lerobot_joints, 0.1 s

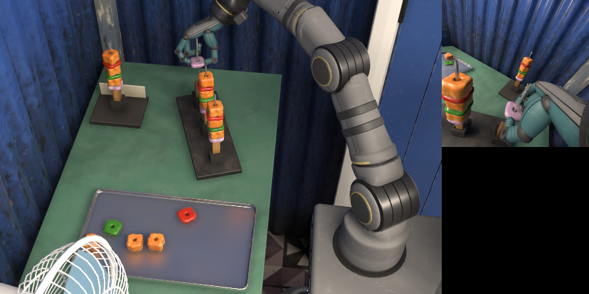R joints 56 39 6 56 39 81 -51, 465 -305 913, -2 41 -91, 100 5 0, 16, tips 14 18 90, 14 58 92, 6 36 57. Torso joints 369. Base. Camera 260 753 1814, 10 -67 -74, -99 -14 0
{"j1.pos": 56.1, "j2.pos": 38.7, "j3.pos": 6.4, "j4.pos": 56.5, "j5.pos": 39.2, "j6.pos": 81.1, "j7.pos": -51.1, "grip.pos": 20, "thumb_x.pos": 13.8, "thumb_y.pos": 18.1, "thumb_z.pos": 90.3, "index_x.pos": 14.1, "index_y.pos": 57.9, "index_z.pos": 91.6, "middle_x.pos": 5.8, "middle_y.pos": 36.4, "middle_z.pos": 56.7, "t1.pos": 369.2, "forward.pos": 0.0, "left.pos": 0.0, "turn_left.pos": 0.0}

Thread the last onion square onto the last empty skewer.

{"j1.pos": 56.6, "j2.pos": 39.4, "j3.pos": 6.7, "j4.pos": 64.4, "j5.pos": 39.9, "j6.pos": 74.6, "j7.pos": -56.9, "grip.pos": 17, "thumb_x.pos": 14.2, "thumb_y.pos": 18.8, "thumb_z.pos": 89.9, "index_x.pos": 15.1, "index_y.pos": 54.8, "index_z.pos": 90.6, "middle_x.pos": 5.7, "middle_y.pos": 36.4, "middle_z.pos": 56.8, "t1.pos": 369.3, "forward.pos": 0.1, "left.pos": 0.0, "turn_left.pos": 0.0}
